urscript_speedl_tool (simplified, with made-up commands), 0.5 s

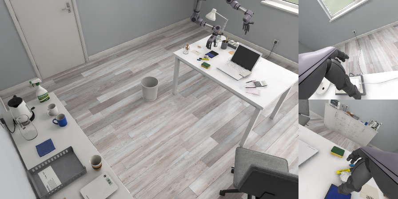R 767 1449 2439, 11 98 -15, -78 -1 -63, 79, tips 15 0 124, 25 94 125, 5 94 125, -15 94 122, -38 93 108. L 1221 1356 2641, 5 99 -13, -50 -9 -86, 96, tips 15 12 123, 26 -105 124, 5 -106 125, -16 -106 122, -40 -102 103. Base. Camera 2336, 0 69 72, 100 0 0

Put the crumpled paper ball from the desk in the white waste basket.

right: speedl(in_tool([-0.066, 0.019, 0.060, -0.40, 0.04, 0.52]), a=5)
right: rq_move(45)
right: set_thumb([0.000, 0.000, 0.000])
right: set_index([0.000, 0.000, 0.000])
right: set_middle([0.000, 0.000, 0.000])
right: set_ring([0.000, 0.000, 0.000])
right: set_little([0.000, 0.000, 0.000])
left: speedl(in_tool([0.000, 0.000, 0.000, 0.00, 0.00, 0.00]), a=5)
left: rq_move(0)
left: set_thumb([0.000, 0.000, 0.000])
left: set_index([0.000, 0.000, 0.000])
left: set_middle([0.000, 0.000, 0.000])
left: set_ring([0.000, 0.000, 0.000])
left: set_little([0.000, 0.000, 0.000])
set_base([0.000, 0.000, 0.000])
